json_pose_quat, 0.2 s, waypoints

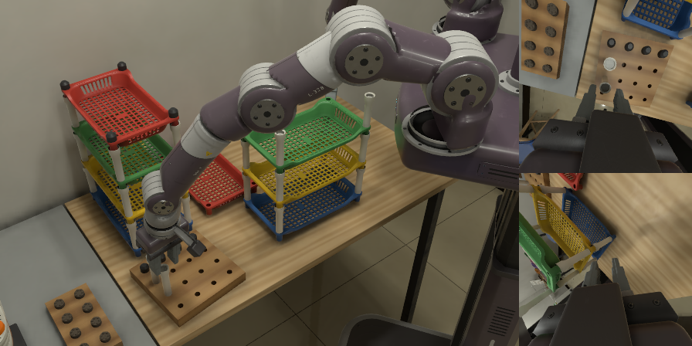R 363 -296 189, -10 61 -79, 14 -78 -61, 25. L 546 339 137, 16 -9 -98, -46 -89 0, 34. Base. Camera 67 1008 1037, 28 -71 -64, -94 -35 -2
{"right": {"position": [0.363, -0.296, 0.189], "rotation": [0.323, -0.942, -0.085, 0.024], "gripper": 0.025}, "left": {"position": [0.546, 0.339, 0.137], "rotation": [0.023, 0.968, -0.235, 0.088], "gripper": 0.034}, "base": [0.000, 0.000, 0.000]}

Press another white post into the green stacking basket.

{"left": {"position": [0.546, 0.339, 0.136], "rotation": [0.021, 0.968, -0.235, 0.089]}}
